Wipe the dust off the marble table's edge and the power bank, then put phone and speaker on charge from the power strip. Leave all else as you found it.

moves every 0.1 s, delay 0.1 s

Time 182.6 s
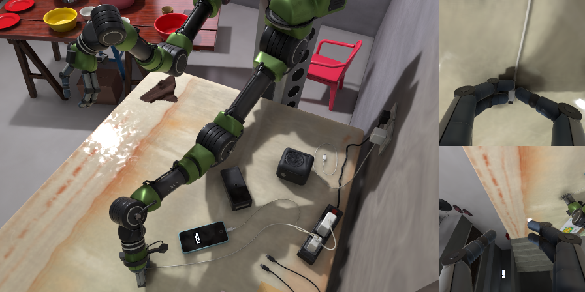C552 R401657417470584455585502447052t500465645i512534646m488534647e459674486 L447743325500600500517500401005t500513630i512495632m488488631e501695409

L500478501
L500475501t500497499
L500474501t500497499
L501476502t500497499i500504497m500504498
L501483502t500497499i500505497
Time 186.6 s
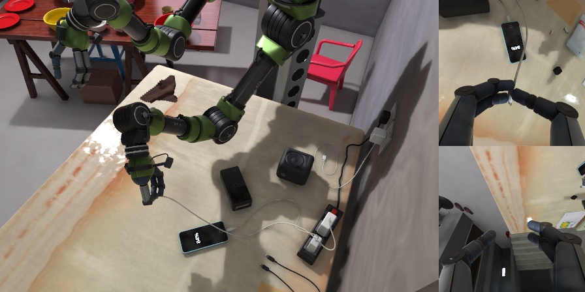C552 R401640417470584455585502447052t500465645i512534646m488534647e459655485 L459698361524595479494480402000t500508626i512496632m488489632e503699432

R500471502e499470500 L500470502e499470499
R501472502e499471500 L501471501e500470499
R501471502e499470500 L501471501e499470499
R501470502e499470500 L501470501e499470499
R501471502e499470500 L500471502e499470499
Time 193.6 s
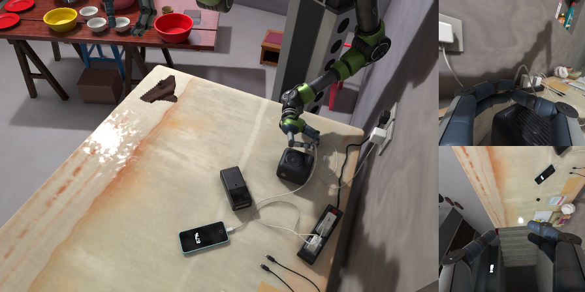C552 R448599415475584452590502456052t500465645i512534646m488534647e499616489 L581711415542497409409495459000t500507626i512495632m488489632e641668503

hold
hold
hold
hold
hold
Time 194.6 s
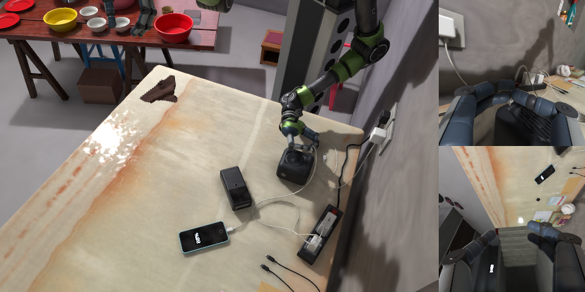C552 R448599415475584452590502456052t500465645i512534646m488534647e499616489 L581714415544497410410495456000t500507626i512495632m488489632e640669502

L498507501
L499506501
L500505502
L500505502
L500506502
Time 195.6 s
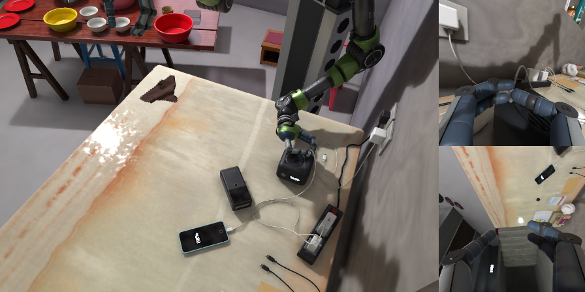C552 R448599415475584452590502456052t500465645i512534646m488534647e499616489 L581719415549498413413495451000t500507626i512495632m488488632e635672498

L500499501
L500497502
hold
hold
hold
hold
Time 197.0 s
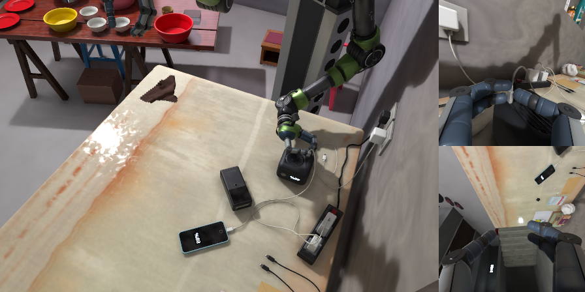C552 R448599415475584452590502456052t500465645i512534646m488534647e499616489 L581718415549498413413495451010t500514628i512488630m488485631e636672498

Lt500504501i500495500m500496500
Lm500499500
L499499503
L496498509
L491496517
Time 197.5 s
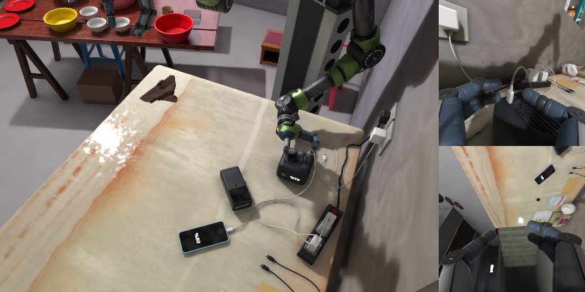C552 R448600415475584452590502456052t500465645i512534646m488534647e499616489 L580718415549498413413495451030t500524630i512477630m488477631e636672498

L488490523
L485482526
L484472529
L483462532
L482455534
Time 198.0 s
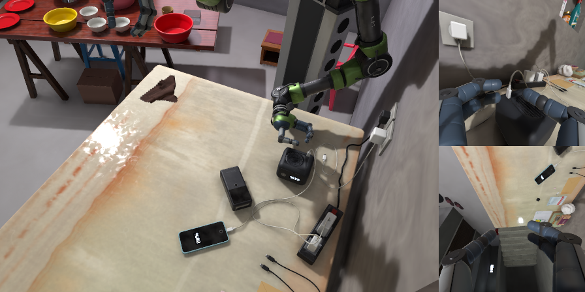C552 R448599415475584452590502456052t500465645i512534646m488534647e499616489 L575712424548499413413494452030t500524630i512477630m488477631e639672486

L482451534
L485456530
L488464525
L492477517
L496487510
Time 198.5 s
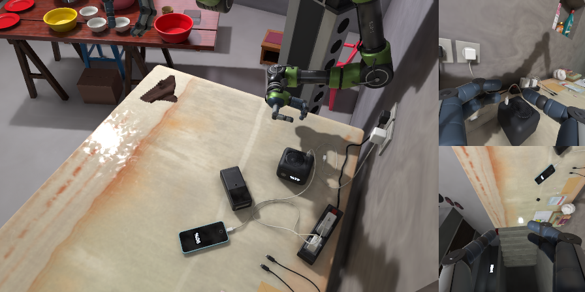C552 R448600415475584452590502456052t500465645i512534646m488534647e499616489 L569696436548499412413495452030t500524630i512477630m488477631e637672472

hold
hold
hold
hold
hold
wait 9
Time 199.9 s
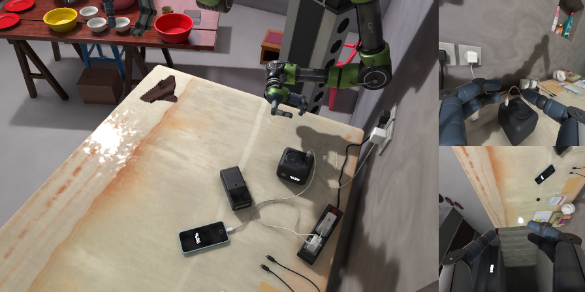C552 R448599415475584452590502456052t500465645i512534646m488534647e499616489 L568693437549499413413495451030t500524630i512477630m488477631e636672470

hold
hold
hold
hold
hold
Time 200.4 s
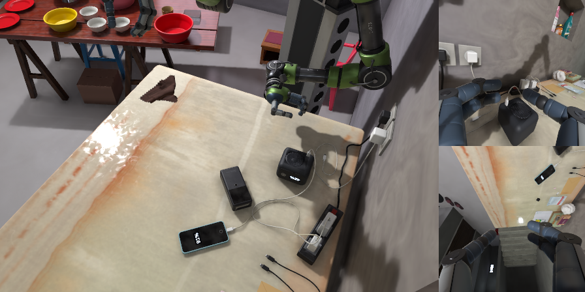C552 R448599415475584452590502456052t500465645i512534646m488534647e499616489 L568693437549499413413495451030t500524630i512477630m488477631e636672470

done
